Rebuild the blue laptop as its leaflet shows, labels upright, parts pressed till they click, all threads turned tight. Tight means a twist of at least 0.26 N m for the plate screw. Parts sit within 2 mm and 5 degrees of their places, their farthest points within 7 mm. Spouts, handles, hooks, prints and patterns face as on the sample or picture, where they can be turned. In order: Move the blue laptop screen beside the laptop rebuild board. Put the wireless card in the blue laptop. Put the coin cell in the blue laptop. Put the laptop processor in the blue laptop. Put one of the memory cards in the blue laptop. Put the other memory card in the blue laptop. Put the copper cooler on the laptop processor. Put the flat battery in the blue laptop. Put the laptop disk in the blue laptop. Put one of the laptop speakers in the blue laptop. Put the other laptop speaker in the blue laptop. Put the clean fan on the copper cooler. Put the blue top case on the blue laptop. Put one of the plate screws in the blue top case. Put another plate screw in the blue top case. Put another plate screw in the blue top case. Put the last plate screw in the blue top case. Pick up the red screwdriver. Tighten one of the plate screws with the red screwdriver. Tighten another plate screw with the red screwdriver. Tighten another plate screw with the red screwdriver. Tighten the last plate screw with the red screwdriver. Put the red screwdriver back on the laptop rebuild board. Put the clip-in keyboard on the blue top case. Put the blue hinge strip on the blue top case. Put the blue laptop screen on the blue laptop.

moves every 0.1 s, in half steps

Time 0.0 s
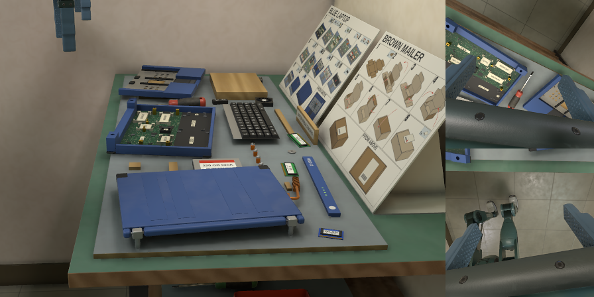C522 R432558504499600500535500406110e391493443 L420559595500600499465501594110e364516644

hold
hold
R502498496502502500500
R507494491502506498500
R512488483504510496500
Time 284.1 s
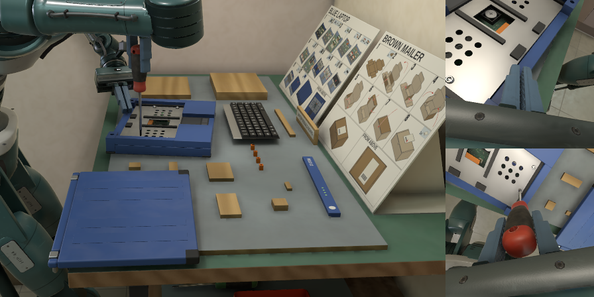C522 R458580552500600500569500427033e483540482 L444618597535556425409502459003e382554689

hold
R502508500
R502514500500508500500
R500512500500548500500
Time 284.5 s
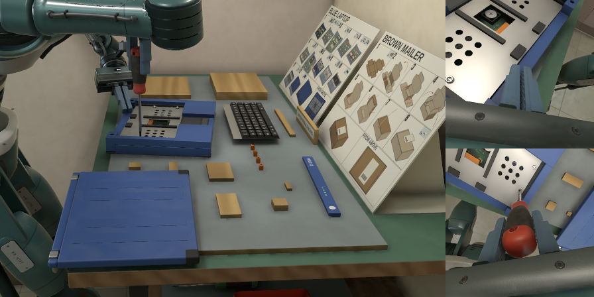C522 R458582552500600501567500426033e483541482 L444618597535556425409502459003e382554689

R502506500500592500500e498488500
R502506500500616500500
R502506500500620502500
R502506500500620500500
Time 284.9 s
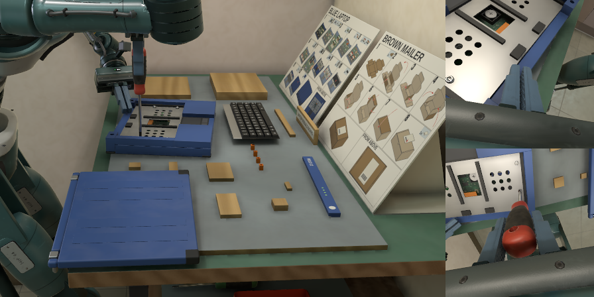C522 R458582552500600500498500400033e483538482 L444618597535556425409502459003e382555689

R500506500500620500500
R500506500500622500500e498484496
R502506500500622500500
R502506500500622500500
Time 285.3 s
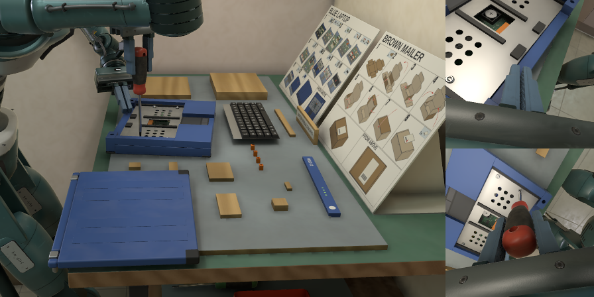C522 R458582551500600499422499438033e483535481 L444618597535556425409502459003e382554689

R502506500500622500500
R500506500500620500500
R500506500500622500500
R500506500500622500500e497484494
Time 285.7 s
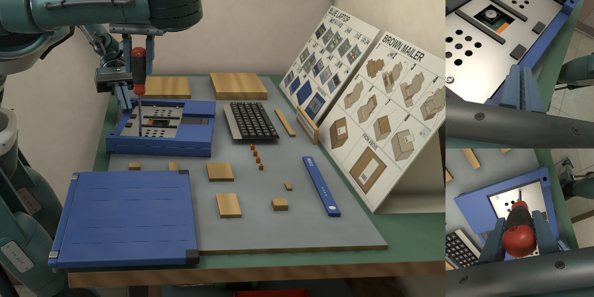C522 R458582551499600499402499521033e482533481 L444618597535556425409502459003e382554689

R502506500500622500500
R502506500500620500500
R502508502500622500500
R500508502500622500500e496484496
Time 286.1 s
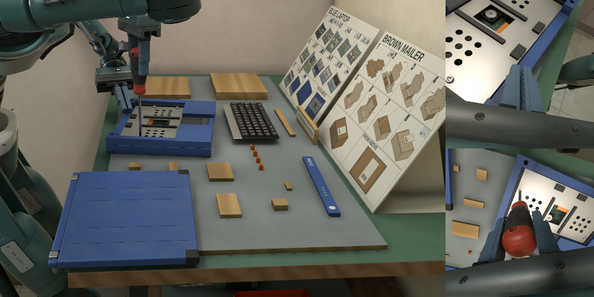C522 R458582551498600499454500589033e482530480 L444618597535556425409502459003e382554689

R500508502500620500500e496484496
R502508500500622500500e496486496
R502508500500622500500e496486496
R502508500500622500500e494482497
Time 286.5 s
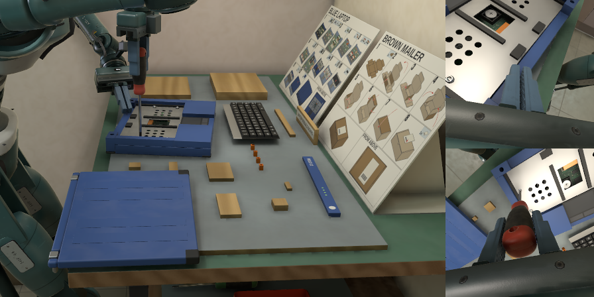C522 R458582551498600500540500592033e481526479 L444618597535556425409502459003e382554689

R502506502500612500500
R502500502500568500500
R500492500500512500500
R500492500500452500500
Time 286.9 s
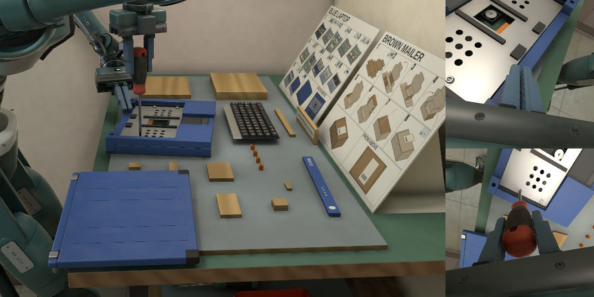C522 R457581551499600500578501562033e480523479 L445618597535556425409502459003e382555689

R502494500500406500500
R502498500500386500500
R502500500500382500500
R502500500502382500500
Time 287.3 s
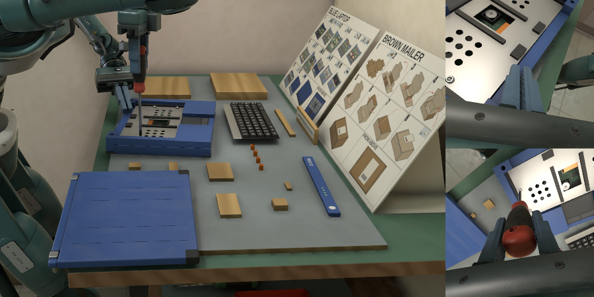C522 R458581551498600500513500599033e481527480 L444618597535556425409502459003e382555689

R502500500502382500500e502512500
R502500500500382500500
R500500500500380500500
R502500502500380500500
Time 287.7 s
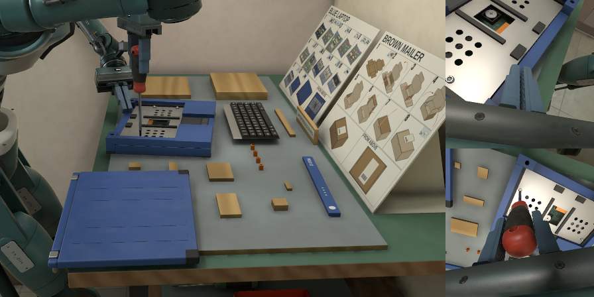C522 R458581551498600499433499574033e482530480 L444618597535556425409502459003e382554689

R502500500500380500500
R502500502500382500500
R500500502502382500500e502514502
R500500502502382500500
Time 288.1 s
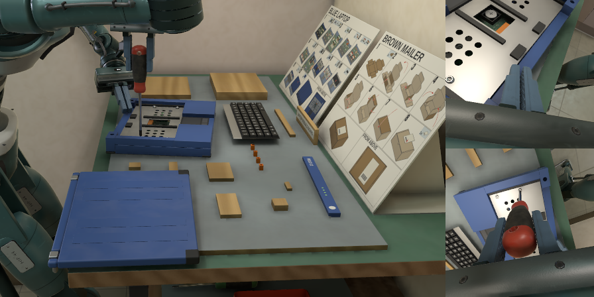C522 R458581551499600499400499496033e482534481 L444618597535556425409502459003e382554689

R502500500500382500500
R502500500500382500500e502512502
R500500502500380500500
R500500502500382500500
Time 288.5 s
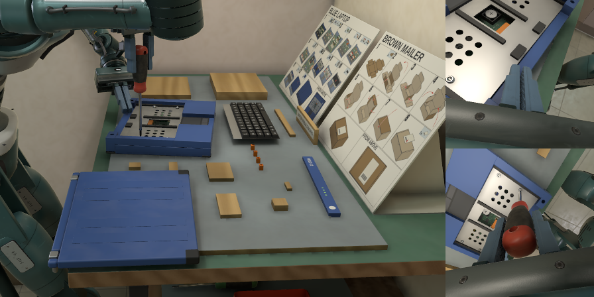C522 R458581552500600500439499421033e483537482 L444618597535556425409502459003e382554689

R500500502500382500500
R500500500500380500500
R500500500500380500500e500506502
R500500500500380500500e499490494
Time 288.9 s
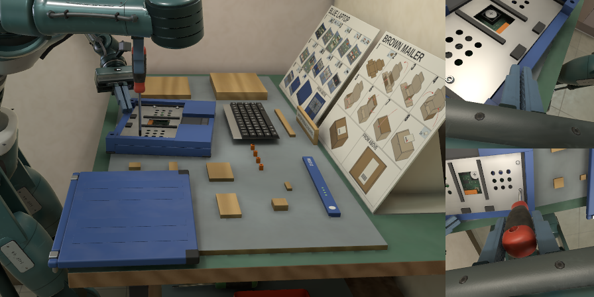C522 R458581552500600500522500402033e483540482 L444618597535556425409502459003e382554689

R500500500500390500500e497482494
R502498500500430500500
R502498502500474500500
hold
